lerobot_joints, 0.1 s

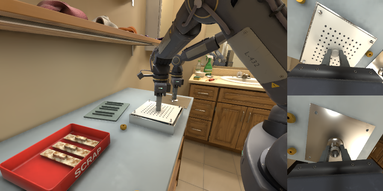R joints -19 51 -19 70 -5 63 -30, 584 -147 34, 0 0 -100, 62 -78 0, 31. L joints 2 40 23 89 -38 65 -105, 511 127 60, 1 -1 -100, 62 -78 1, 25. Torso joints 461. Base. Camera 185 593 301, 63 -71 -31, -74 -68 3
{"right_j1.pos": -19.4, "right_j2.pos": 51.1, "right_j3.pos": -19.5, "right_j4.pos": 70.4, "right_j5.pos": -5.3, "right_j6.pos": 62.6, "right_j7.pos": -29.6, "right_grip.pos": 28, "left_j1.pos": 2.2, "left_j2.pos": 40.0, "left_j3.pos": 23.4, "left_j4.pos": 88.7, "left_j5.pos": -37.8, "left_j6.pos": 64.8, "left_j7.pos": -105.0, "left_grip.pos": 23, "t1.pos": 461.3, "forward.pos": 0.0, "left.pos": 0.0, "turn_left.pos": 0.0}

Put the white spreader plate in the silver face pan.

{"right_j1.pos": -19.3, "right_j2.pos": 51.1, "right_j3.pos": -19.5, "right_j4.pos": 70.3, "right_j5.pos": -5.3, "right_j6.pos": 62.6, "right_j7.pos": -29.6, "right_grip.pos": 18, "left_j1.pos": 2.3, "left_j2.pos": 40.2, "left_j3.pos": 23.2, "left_j4.pos": 88.9, "left_j5.pos": -38.0, "left_j6.pos": 64.4, "left_j7.pos": -104.9, "left_grip.pos": 12, "t1.pos": 461.3, "forward.pos": 0.0, "left.pos": 0.0, "turn_left.pos": 0.0}
